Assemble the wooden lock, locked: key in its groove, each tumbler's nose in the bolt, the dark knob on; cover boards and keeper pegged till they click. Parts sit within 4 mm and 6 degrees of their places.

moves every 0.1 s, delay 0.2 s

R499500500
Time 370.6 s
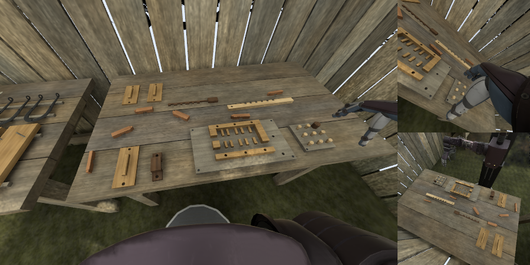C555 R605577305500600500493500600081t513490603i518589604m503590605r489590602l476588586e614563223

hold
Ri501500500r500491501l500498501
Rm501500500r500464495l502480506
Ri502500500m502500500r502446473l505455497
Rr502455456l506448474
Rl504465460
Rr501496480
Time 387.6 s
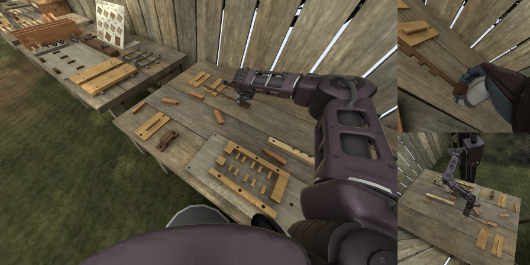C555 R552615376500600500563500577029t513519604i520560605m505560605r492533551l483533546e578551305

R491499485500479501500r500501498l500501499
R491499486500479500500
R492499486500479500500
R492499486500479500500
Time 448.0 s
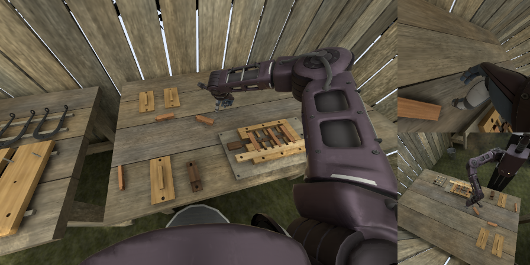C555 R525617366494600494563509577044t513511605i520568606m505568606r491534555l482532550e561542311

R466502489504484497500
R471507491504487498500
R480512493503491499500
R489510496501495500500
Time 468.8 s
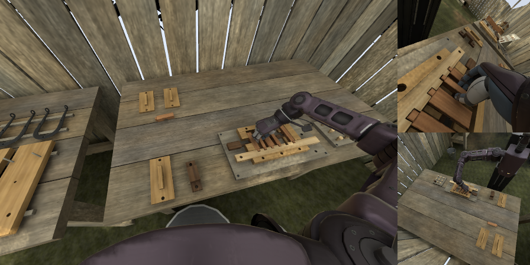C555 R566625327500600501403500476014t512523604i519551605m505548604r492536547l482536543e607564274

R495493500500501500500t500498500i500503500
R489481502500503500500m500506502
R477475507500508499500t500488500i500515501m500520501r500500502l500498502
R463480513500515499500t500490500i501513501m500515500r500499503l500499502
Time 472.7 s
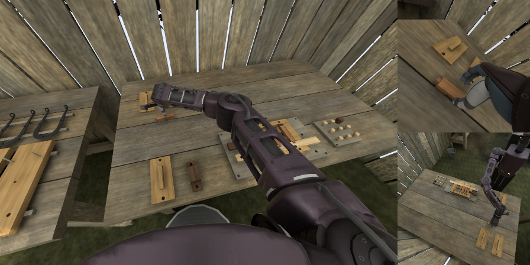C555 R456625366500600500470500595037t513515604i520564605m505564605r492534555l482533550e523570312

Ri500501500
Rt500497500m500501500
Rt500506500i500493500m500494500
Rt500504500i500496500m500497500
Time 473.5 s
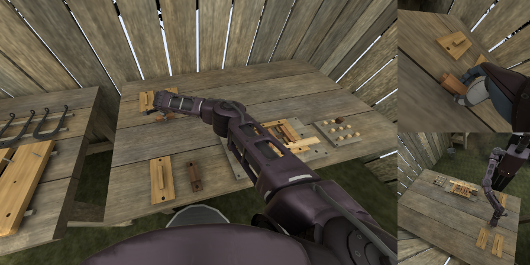C555 R456631367500600500470500595027t513520605i520559605m505560605r492534555l482533550e521573310

Ri500498499m500500499
Rt501508498i499497499m500499499r500501499l501500499
R500498499t501511497i499496498m500497498r500500497l501500498
R500490499
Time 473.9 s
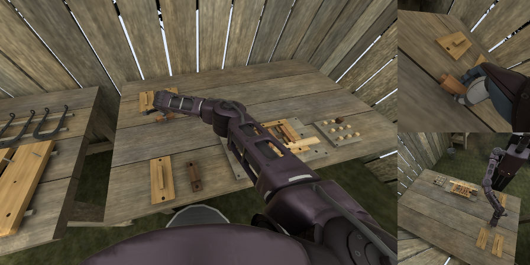C555 R456631367500600500470500595022t513521605i520556606m505556606r492533555l482533550e521573310

R500479499i499493498m500495498l501500498
R500466499m500495499r500500498l500500498
R500459499r500500498e506476507
R499461499t501510498r500500498l500500498e505477505
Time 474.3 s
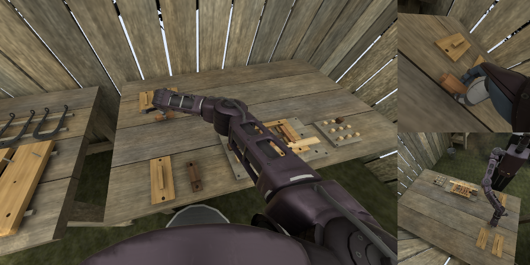C555 R456628366500600500470500595021t513523604i520556605m505557605r492533553l483533548e522572311

R499470499e503482503
R500483499i500494499r500500498l500501498
hold
hold
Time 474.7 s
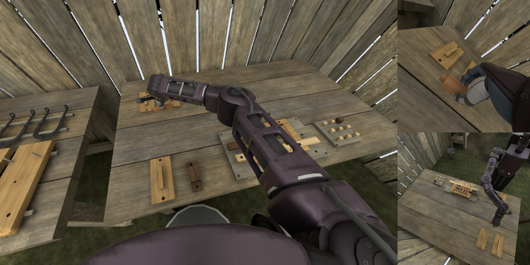C555 R456614366500600500470500595021t513522605i520556605m505556605r492533551l482533545e524564313

Rr500501498l500501499
hold
B499498501
B498491502
Rt501511497r499501499l500501499 B496481505
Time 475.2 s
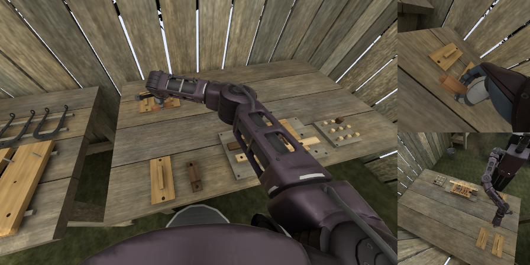C555 R456612366500600500470500595021t513522605i521556606m505556605r492534548l482534544e524563313

B494470508
B492460511
B490452513
Rt501510497r500501500 B489445515
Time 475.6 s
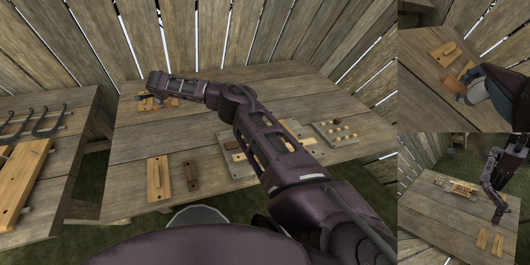C555 R456612366501600500470500595021t513523605i521556606m505556605r491535547l482535543e525563313

B488438516
B487434517
B486431518
B486430519
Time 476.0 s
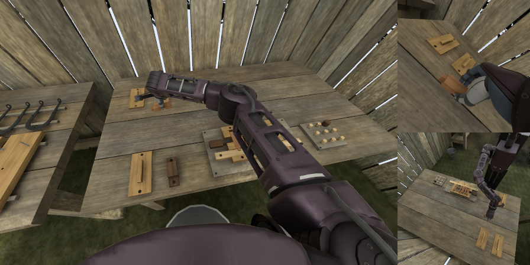C555 R456612366501600500470500595021t513523604i521556606m505556605r491535547l482536543e524563313

B487431519
B487432518
B487436517
B488441516
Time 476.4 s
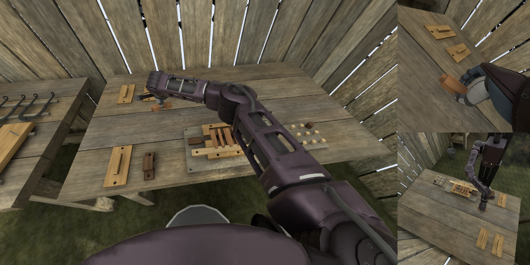C555 R456612367500600500470500595021t513523604i521556606m505556605r491536547l482536543e524563314

R498499499 B490448514
B491457511
B493465509
B495474507
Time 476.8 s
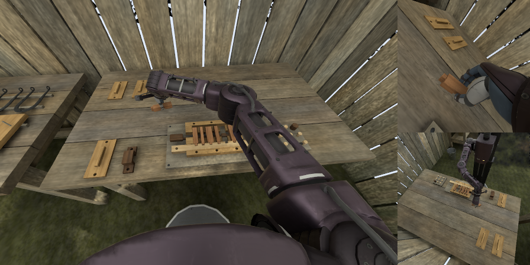C555 R456612367500600500470500595021t513523604i521556606m505556605r491536547l482536543e523563314

B497485504
hold
hold
hold
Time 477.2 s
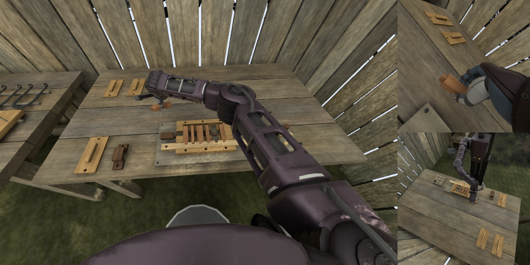C555 R455612366500600500470500595021t513523604i521556606m505556605r491536547l482536543e522563313

hold
hold
hold
Rt502510498r500501500
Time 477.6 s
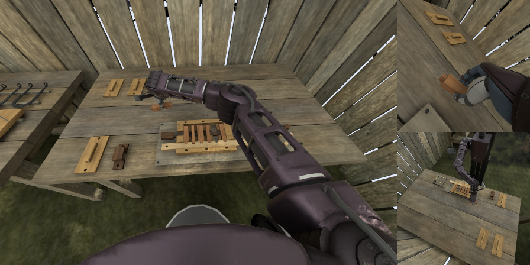C555 R456612367500600500470500595021t513523604i521556606m505556605r491536547l482536543e524563313

hold
hold
R508499495500495500500
R517499491500490500500
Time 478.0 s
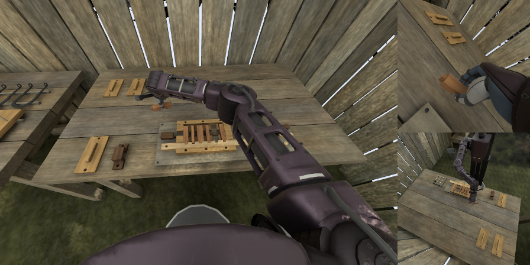C555 R456612367500600500470500595021t513522604i521556606m505556605r492536547l482536543e524563313

R526499488499485500500
R529500486499483500500
R531500485499481500500
R532500485499480499500
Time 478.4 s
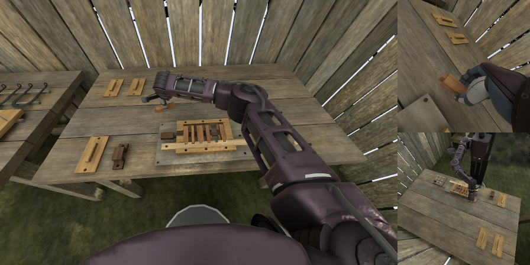C555 R461612364500600500459500591021t514522604i521556606m505556605r492536547l482536543e533563315

R532499485499480499500
R532499485499481499500e541495494
R531499485499481500500
R531499485499481499500
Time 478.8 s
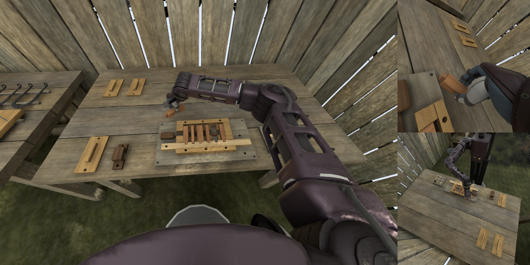C555 R474612358501600499437502577021t514522604i521556606m505556605r492536547l482536543e550564314

R531500484499480499500
R531500484499480499500
R531499485499480499500
R532499485499481499500
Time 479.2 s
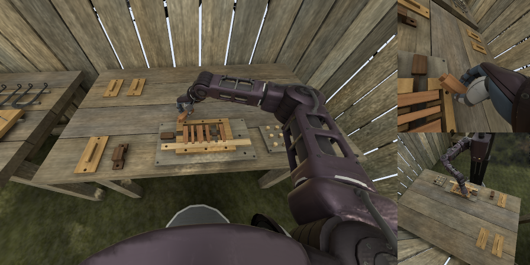C555 R487612353502600499419503558021t514522604i521556606m505556605r492536547l482536543e565562311

R532499485499481499500
R531500484499481499500
R531500484499480499500
R531500485499480498500
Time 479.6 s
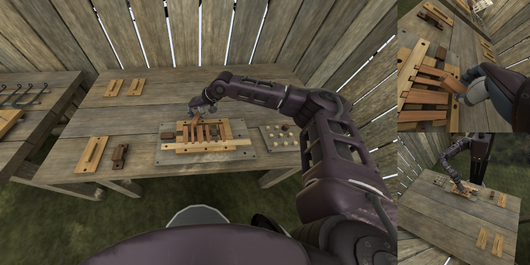C555 R499612347503600499407504536021t514522604i521556606m505556605r492536547l482536543e576563306

R532502485500480498500
R530506485500481499500
R523515488500486499500
R514521493500491499500
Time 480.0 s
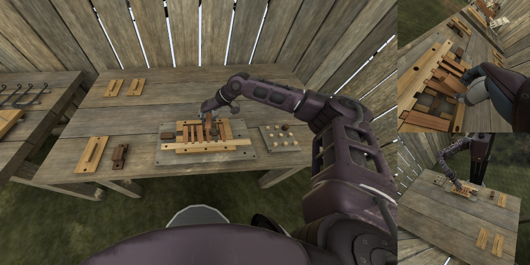C555 R512612341505600499401505509021t514522604i521556606m505556605r492536547l482536543e584564300

R505517496
Re500500500
hold
hold
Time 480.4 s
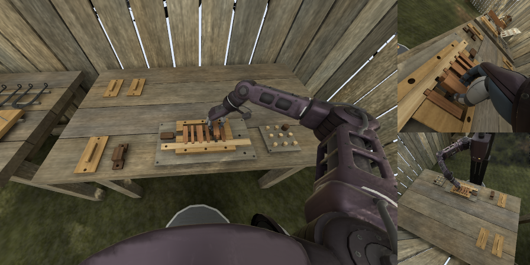C555 R519619338506600500400506495021t514522604i521556606m505556605r492536547l482536543e587567297

hold
R500506500499498501500
R499510500499497502500
R497510499500497504500
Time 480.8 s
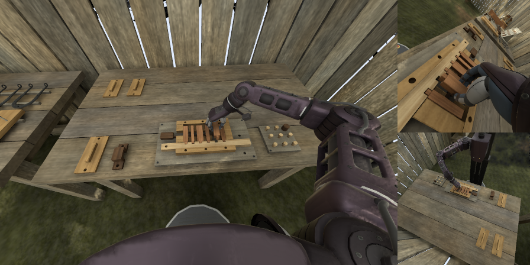C555 R519619338506600500400506495021t514522604i521556606m505556605r492536547l482536543e587566297

R495505499500499505500
R498506497500500509500
R501507497499500511500
R504506497500500506500
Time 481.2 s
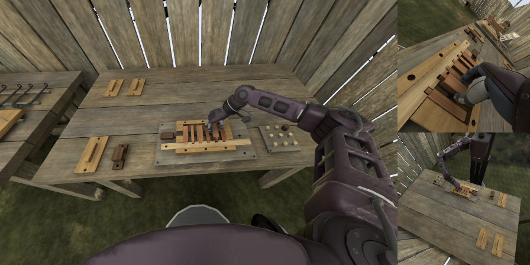C555 R518623338500600499400500492021t514522604i521556606m505556605r492536547l482536543e587569297

R503503498500500498500
R499501499501500493500t500511497i498494498m500496498
R497501499501500493500
R498501499501500495500
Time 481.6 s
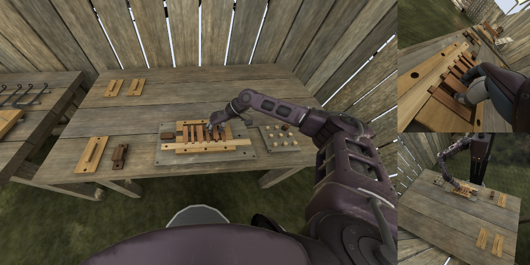C555 R519625337495600499400495492021t514523604i521556606m505556605r492536547l482536543e588572295

hold
hold
Rt500507498i500495499m500496499
Rt500502500i500498500m500499500
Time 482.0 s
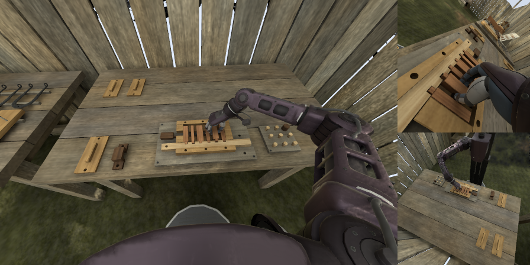C555 R518625337501600500400501492021t513523604i519556605m506557605r492536547l482536543e587571296

Rt500499500i500501500m500501500
Rt500497500i500503500m500503500
Rt500496500i500504500m500504500
hold
Rm500503500
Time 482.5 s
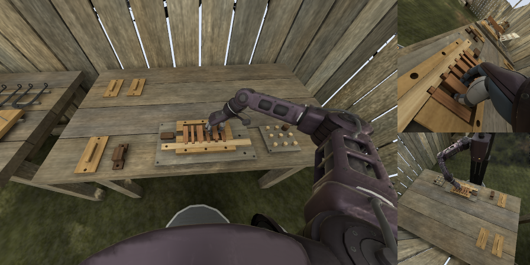C555 R518625337501600500400501492024t513522604i520558606m506558605r492536547l482536543e587571296

Rt500496500m500503500
Rm500503500
Rt500496500m500503500
R499499499t501495501m500504501
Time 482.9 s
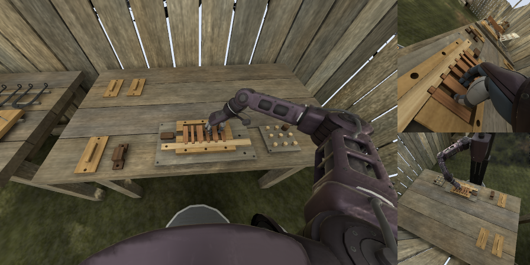C555 R518625337501600500400501492027t513521604i520561606m506560605r492536547l482536543e587571296

R499492499
R499484499t501495501
R499479499t500497500m500501500
R499481499499500500500t499501500m500498500r500500503l500499501
